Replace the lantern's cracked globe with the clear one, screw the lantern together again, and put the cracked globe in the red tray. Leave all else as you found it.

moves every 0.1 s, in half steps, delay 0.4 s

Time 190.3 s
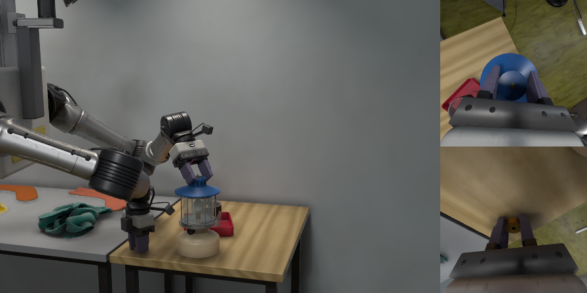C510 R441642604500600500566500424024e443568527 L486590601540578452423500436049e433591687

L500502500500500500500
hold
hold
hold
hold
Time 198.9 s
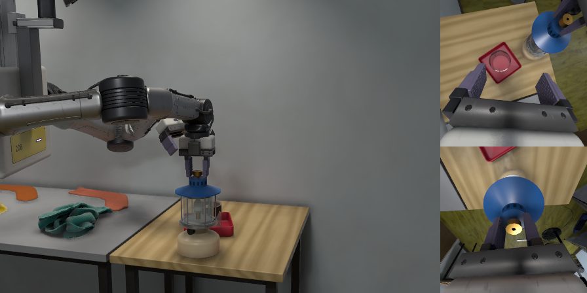C510 R484587604500600500599500485036e447528533 L473577650549577459436500423094e405578727

R500500500499386502500e499508496
R500500500499386502500
R500500500500386500500
R500502500500386500500e501508498
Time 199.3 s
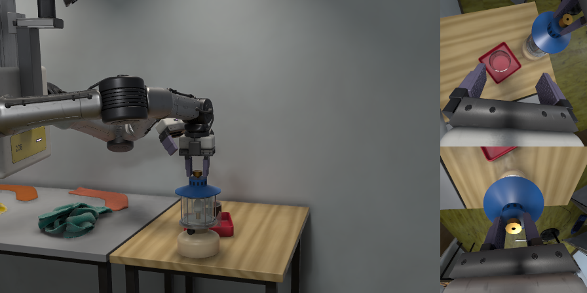C510 R484587604500600500600500496036e447528532 L473577650549577459436500423094e405578727

R500500500500384500500
R502500501500384500500
R500500500500384500500e499506496
R500500500500384500500
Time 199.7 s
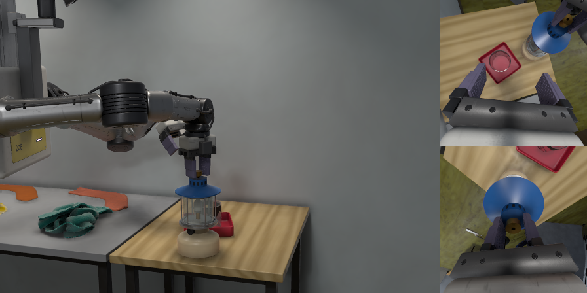C510 R484587604500600500572500570036e448531532 L473577650549577459436500423094e405578727

R500498500500384500500
R500500500500384500500e501508498
R500500500500386500500
R500500500500386500500e500502500
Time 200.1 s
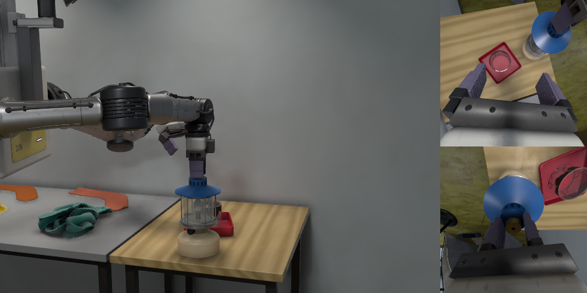C510 R484587604500600500497500600036e448532532 L473577650549577459436500423094e405578727

R500500500500384500500
R500500500500384500500
R500500500500384500500e500502500 L500498500
R500500500500384500500
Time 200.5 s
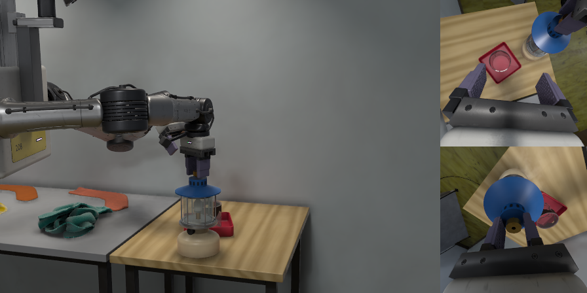C510 R484587604500600500425500566036e448533531 L473577650549577459436500423094e405578727

R500498500500384500500
R500500500500386500500e500502500
R500500500500386500500
R500500500500384500500
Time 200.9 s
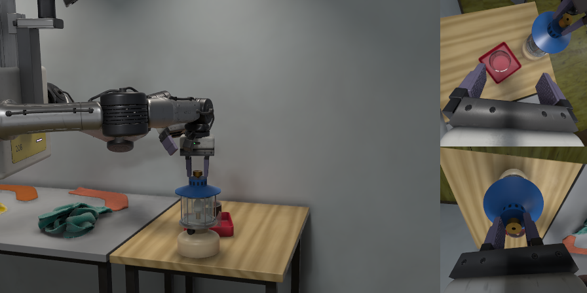C510 R484587604500600500401500490036e448535531 L473577650549577459436500423094e405578727

R500502500500384500500
R500500500500384500500e500502500
R500500500500384500500
R500500500500386500464
